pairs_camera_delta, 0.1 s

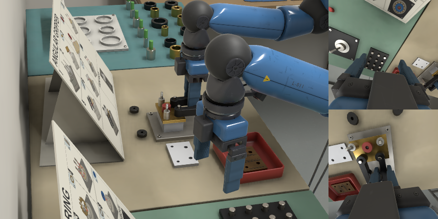R 69 -27 1393, -4 85 53, -22 -52 82, 23. L 94 106 992, -4 85 53, -45 -49 75, 94. Base. Camera 770, 4 -85 -52

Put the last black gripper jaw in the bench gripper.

R: position x=+0 y=+0 z=+0 grip=+11 | L: position x=+0 y=+0 z=+0 | base forward=+0 left=+0 turn_left=+0.0
